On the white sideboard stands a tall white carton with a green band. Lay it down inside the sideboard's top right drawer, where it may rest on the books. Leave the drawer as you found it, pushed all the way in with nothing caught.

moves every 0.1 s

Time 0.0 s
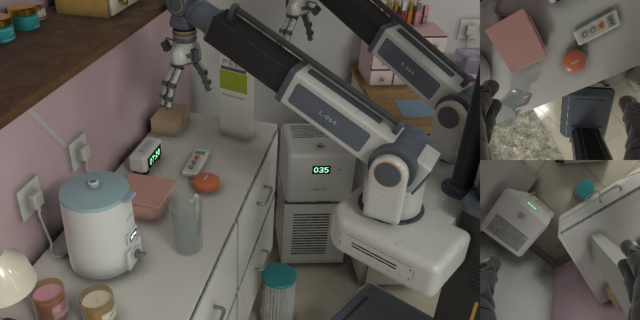C531 R545643672499600500432500426126t500425646i512574647m488574647e562593655 L467646575500600500568500573126t500575645i512426647m488426647e486596563

R501499499 L501499499
R501501499 L501501499
R501507499e500508500 L501507499e500509500
R501515499e500516500 L501515500e500517500
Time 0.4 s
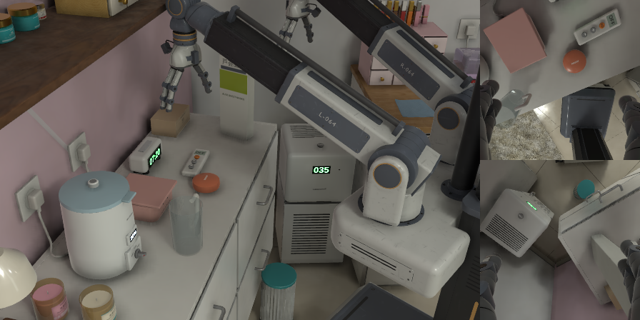C531 R546645671499600500432500426126t500425646i512574647m488574647e562594655 L467648575500600500568500573126t500575645i512426647m488426647e486597563

R501522500e500523500 L501522500e500523500
R500526500e500527500 L501526499e500527500
R501525500e500526500 L501525499e500526499
R501523499e500524499 L500523499e500524500
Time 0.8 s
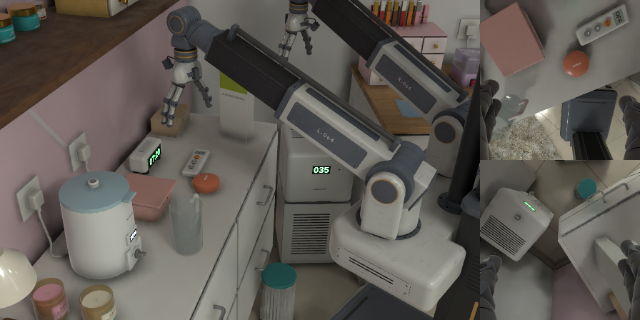C531 R545656672500600500432500426126t500425646i512574647m488574647e562605655 L467658575500600500568500573126t500575645i512426647m488426647e486608563

R501521499e500523500 L500521500e500523500
R500522499e500523500 L501522499e500523500
R500518499e500519500 L501518499e501520500
R501514499e500516500 L501514499e500517500
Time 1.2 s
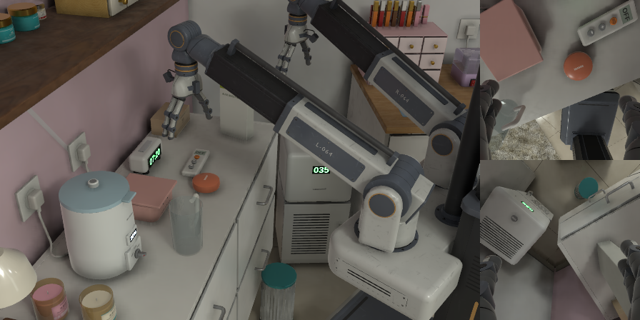C531 R545666671499600500432500426126t500425646i512574647m488574647e562614655 L467668575500600500568500573126t500575645i512426647m488426647e486617563

R501509499e500511500 L501509500e500512500
hold
R501499500
hold
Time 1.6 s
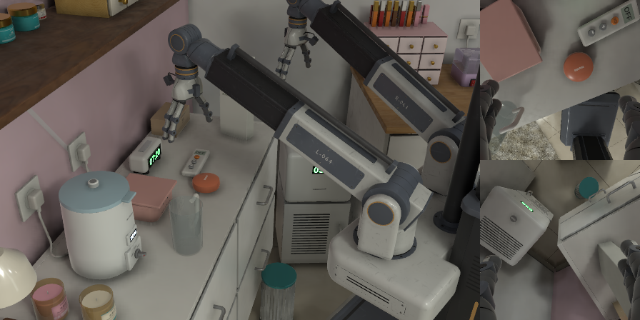C531 R545667671499600500432500426126t500425646i512574647m488574647e562617655 L467670575500600500568500573126t500575645i512426647m488426647e486620564

hold
hold
R500508493499502501500t500507500i500493500m500493500 L502500506504503501500
R499519487497503502500t500512500i500488500m500488500 L504501512508506501500
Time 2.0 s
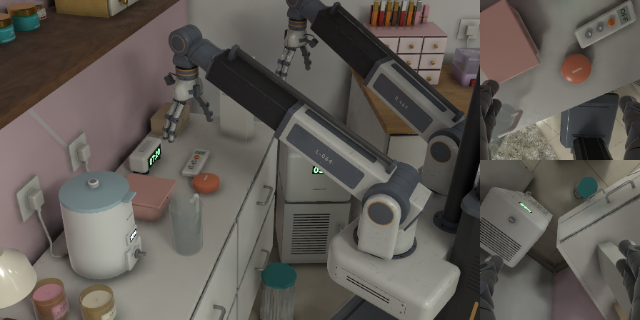C531 R545670670499600499431498427123t500429646i512569647m488569647e562618655 L467671577499600503570498571126t500575645i512426647m488426647e486620563

R499531480495505502500t500511500i500489500m500489500 L506502516510508501500
R498538475494507503500t500509499i500490499m500490499 L506503517511508501500
R498542471493508503500t500507500i500489500m500489500 L507504521513509502500
R499543469492508503500t500506500i500489500m500489500 L507504523515511502500
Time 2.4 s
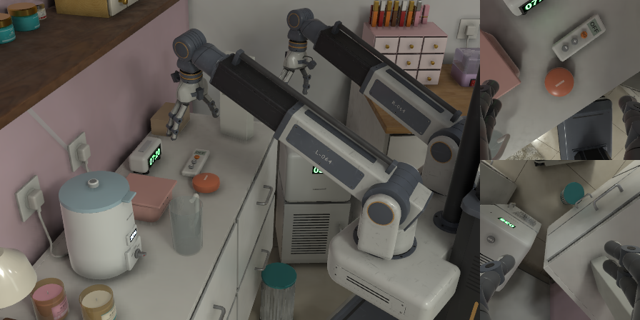C531 R544686659494599490425489435096t500442646i512554647m488554647e564632650 L470672585499598520579489561126t500575645i512426647m488426647e489623562

R499542468491509503500t500506500i500495500m500495500 L508504525516512502500
R499541467490510503500t500506500i500496500m500496500 L508504525516512502500
R499540466490510502500t500503500i500500499m500500499 L508504525515511502500
R499540465490511502500t500503501i500493500m500493500 L507504525516511502500
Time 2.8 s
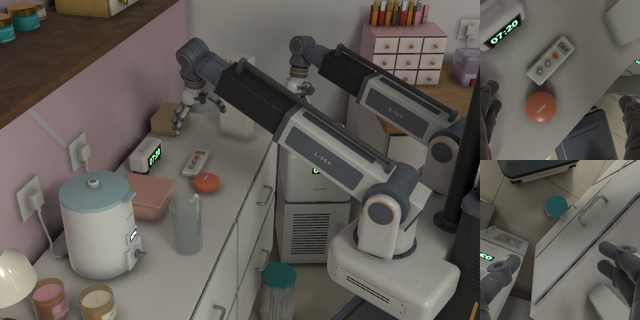C531 R543704645489597478417479449086t500447646i512550646m488550646e567649643 L473674597501591540588480543126t500575645i512426647m488426647e491628560

R499539464489512501500t500501500i500498500m500498500 L507504525516512502500
R499538464488512501500t500502499i500497500m500497500 L507505524516512502500
R497535465488513500500t500514499i500491500m500491500 L507505525516511502500
R497533466487514500500t500502500i500501500m500501500 L507505525516511502500
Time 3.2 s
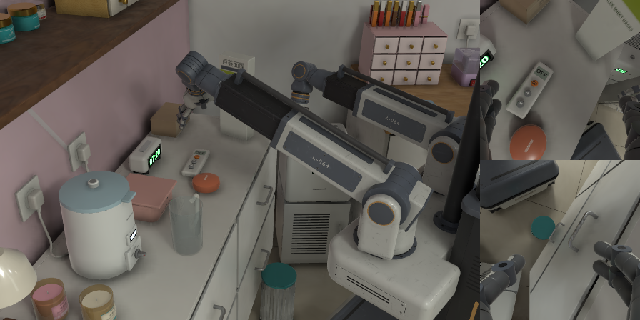C531 R542718632484593466410472466075t500452646i512545647m488545647e570664636 L475676606507582557594475525126t500575645i512426647m488426647e491635560

R496531468487514499500 L507505525516512502500
R495529470487513499500t500495500 L507505526516512502500
R494526472488513498500 L507505526515511502500
R495525474488514497500 L507505526515511502500
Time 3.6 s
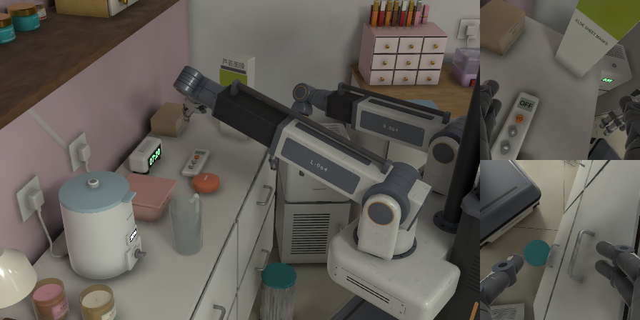C531 R539731619478585453405470490079t500451646i512547647m488547647e572678631 L478679618516568572597475503126t500575645i512426647m488426647e489644562

R494524476488514497500 L507505525516512502500
R494523478488513497500 L507505525516512502500
R494521479488512496500 L507506526516511502500
R494518481489512496500 L507505527515511502500
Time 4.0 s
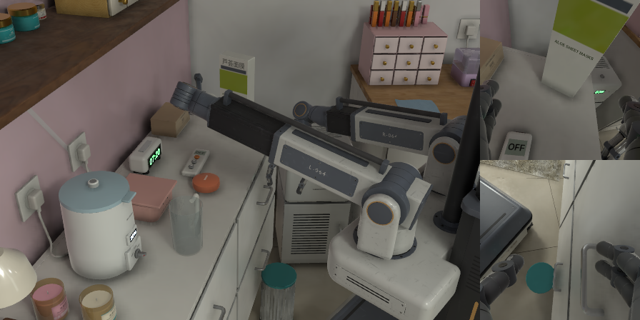C531 R536742608472577442404477516080t500451646i512547647m488547647e573690628 L482681631529549582596480478126t500575645i512426647m488426647e485654566

R495514485491510497500 L507505526515512502500
R498509490494506498500 L506505526516512502500
R499505495497503499500 L506506526516511502500
L507505526515511502500
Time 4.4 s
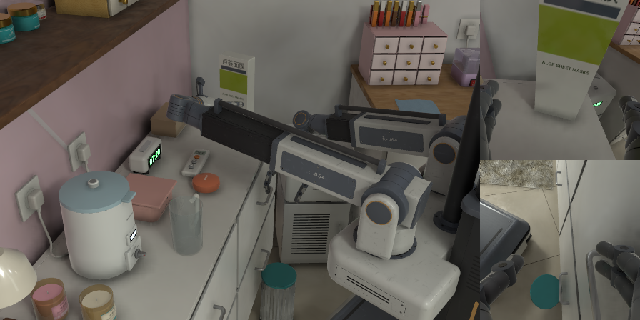C531 R535745605469573439405481525080t500451646i512547647m488547647e573696626 L485683642542532585591490459126t500575645i512426647m488426647e480665575

L506504522513510501500
L504504518510508501500
L504503516509507501500
L505502515508506501500
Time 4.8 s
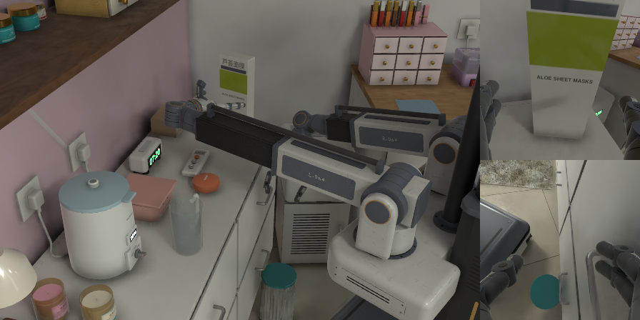C531 R535745605469573439405481525080t500451646i512547647m488547647e573696626 L486685649551521583585497448126t500575645i512426647m488426647e475673583

L503500509506504501500
hold
L501499499500500500500
hold
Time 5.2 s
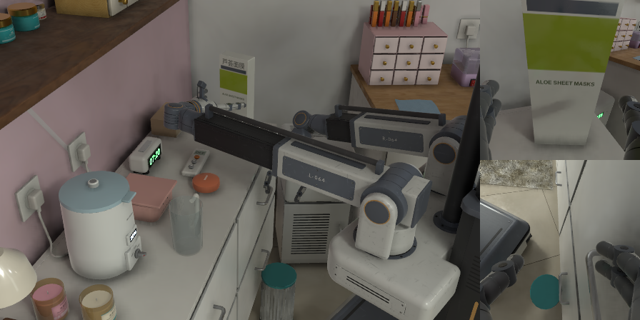C531 R535745605469573439405481525080t500451646i512547647m488547647e573696626 L487685651554517582584500445126t500575645i512426647m488426647e474675586

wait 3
R501498499 L500497499
L501497499
R501498499 L501497499
hold
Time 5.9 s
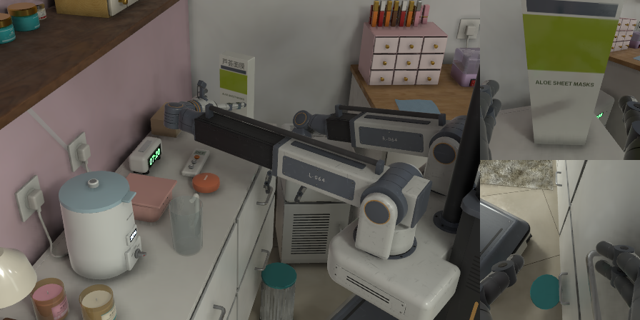C531 R535745605469573439405481525080t500451646i512547647m488547647e573696626 L487685651554518582584500445126t500575645i512426647m488426647e474675586

hold
hold
R497507501 L507503504
R493516503 L513508509
R493521503 L516509513
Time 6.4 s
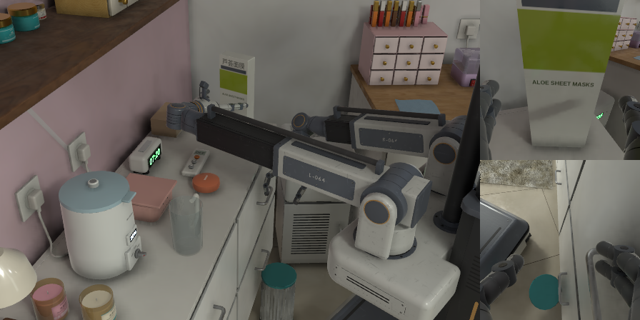C531 R534749605469573439405481525080t500451646i512547647m488547647e572698627 L490687653554517582584500445126t500575645i512426647m488426647e476677588

R494520503 L516506515
R497519501 L514502516
R500516500 L512500516
R509508497499500500500 L511499514
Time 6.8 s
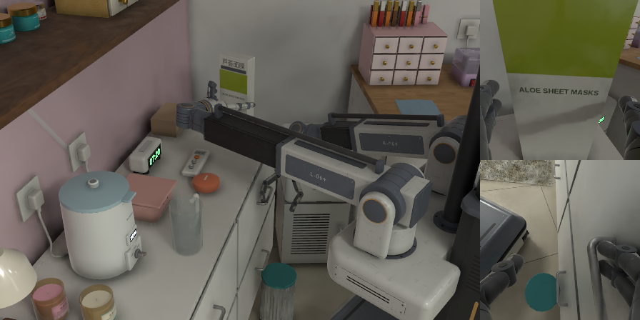C531 R532756606468572439405480525081t500451646i512550646m488548647e570705629 L495689660554517582584500445126t500575645i512426647m488426647e481678593

R518505494497500499500 L509499512
R528501491496499498500i500494501 L506499507
R536500489495498498500i500489501 L502498502
R541499488493497499500i500487502
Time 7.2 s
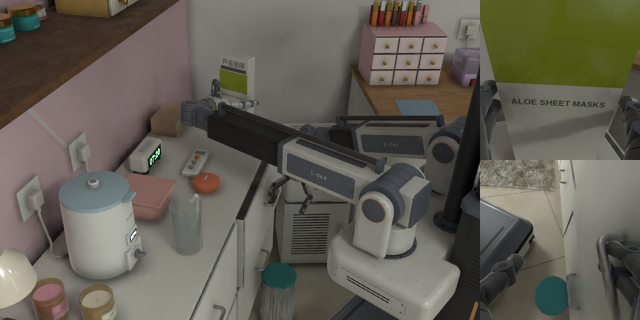C531 R541757604468569435405482527086t500451646i512557645m488551646e579707628 L498689663554517582584500445126t500575645i512426647m488426647e483678596

R544499488492498499500i500486502m500496501
R545499487493498498500i500484502
R546498487493498498500i500484501m500496500
R545498488492497499500i500483501
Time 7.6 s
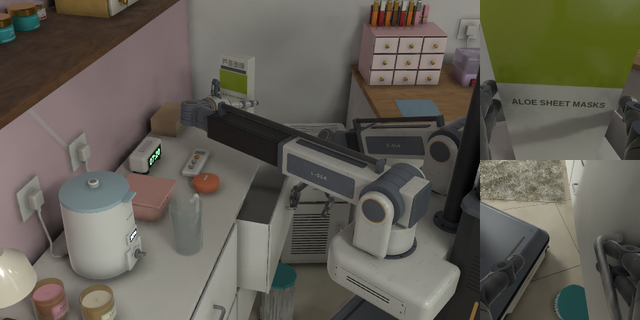C531 R556757600469563429405484527083t500451646i512554646m488548647e593709626 L498689663554517582584500445126t500575645i512426647m488426647e483678596

R544499488493497499500i500483500m500497500
R541499489494498499500i500484500m500501500
R536499490494498499500i500484499
R528499493495498499500
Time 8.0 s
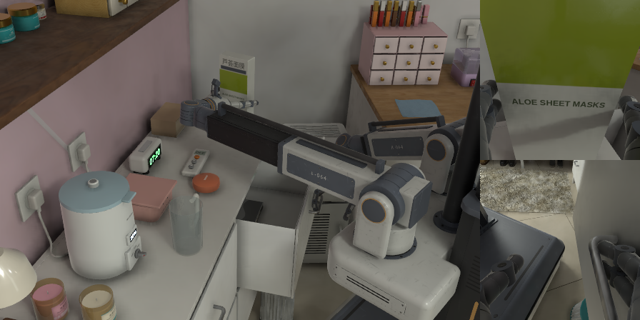C531 R575757596471555422404487527079t500451646i512547647m488547647e606712625 L498689663554517582584500445126t500575645i512426647m488426647e483678596

R520499495496498499500
R511499498
Rm500502500
hold
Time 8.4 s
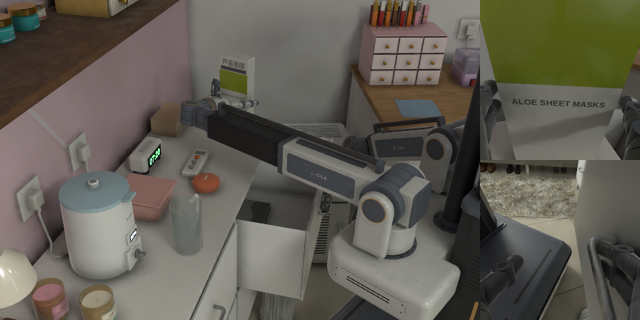C531 R580757594472552419404489526079t500451646i512547647m488546647e609713625 L498689663554517582584500445126t500575645i512426647m488426647e483678596

Ri500489500m500503500
Lt500496500i500504500m500504500
Lt500488500i500512500m500512500
Ri500489499m500503499 Lt500488500i500512500m500512500
Ri500490499 Lt500490500i500511500m500511500
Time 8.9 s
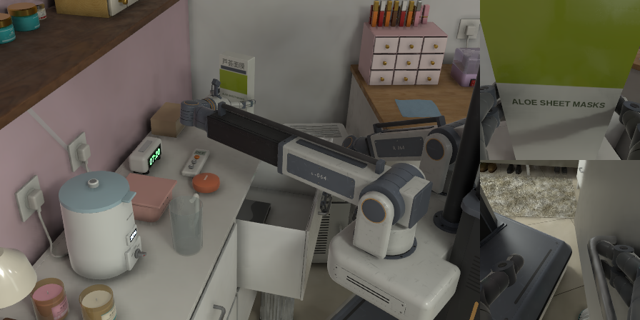C531 R580757594472552419404489526079t500451646i512547647m488547647e609713625 L498689663554517582584500445111t500565646i512437647m488437647e483678596

Lt500493500i500500499m500501500
Lt500499502i500503501m500503501
Lt500489503i500512502m500512502
Rm500504500 Lt500477503i500522502m500522502
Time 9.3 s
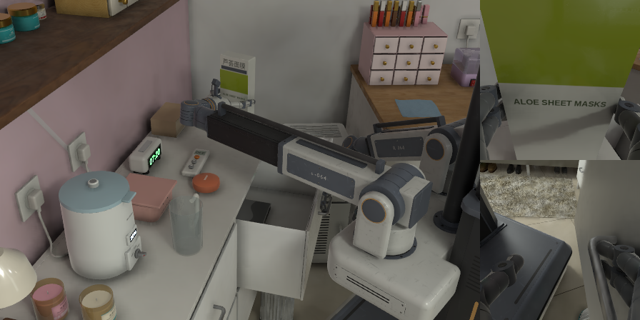C531 R580757594472552419404489526079t500451646i512547646m488547647e609713625 L498689663554517582584500445105t500562647i512440647m488440647e483678596

Ri500490500 L501497499t500473502i500523502m500523502
Rm500504499 L500486498t500471500i500525500m500525500
L499473497
Ri500491500m500504499 L500461493499500501500
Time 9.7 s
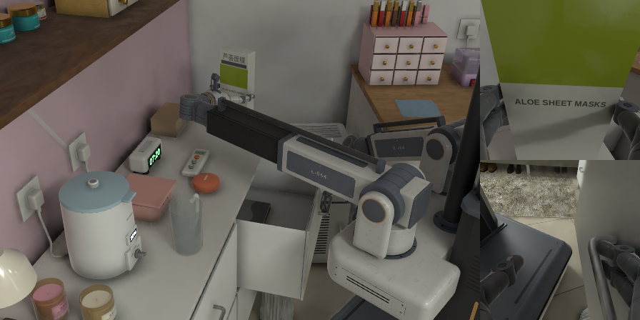C531 R580757594472552419404489526080t500451646i512547647m488547647e609713625 L497684662554518582584500445102t500561647i512441647m488441647e483674596

L503458489496499502500t500471500
L509469482491498504500
L515485476486498506500
Rm500505500 L518497472483498508500
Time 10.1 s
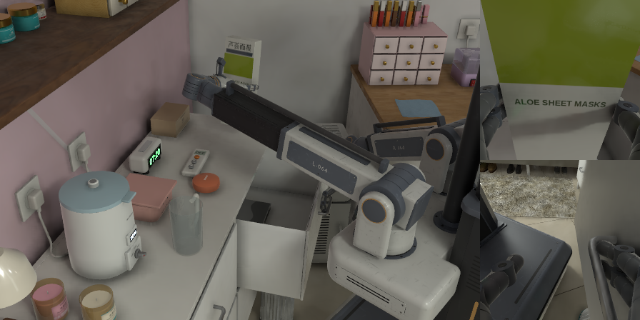C531 R580757594472552419404489526080t500451646i512548647m488547647e609713625 L501673654550534580585498448102t500561646i512441647m488441647e487658590

L519501472482497508500
Rm500505499 L519502473482497508500
Ri500491500 L518502473482497508500
L518503473482498508500
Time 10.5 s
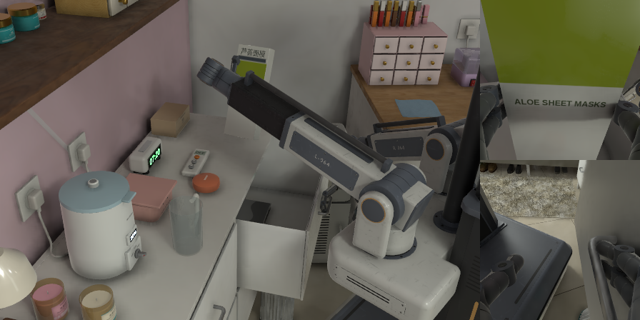C531 R580757594473552419404489526080t500451646i512548647m488547647e609713625 L508675642540559570588495453102t500561646i512441647m488441647e499647584

L519503474482498508500
L519502474482497508500
L519502474482497508500
Ri500492500m500506499 L519503474482498508500
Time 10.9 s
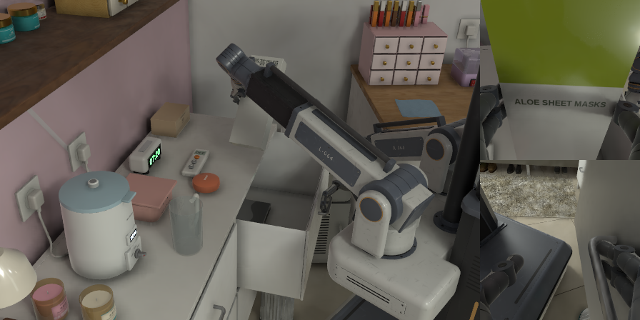C531 R580757594473552419404489526080t500451646i512548647m488547647e609713625 L515678631530579553591494459102t500561646i512441647m488441647e512639582

L519504474482498508500
L519504474482497508500
L519504474482497507500
L519505474481497507500
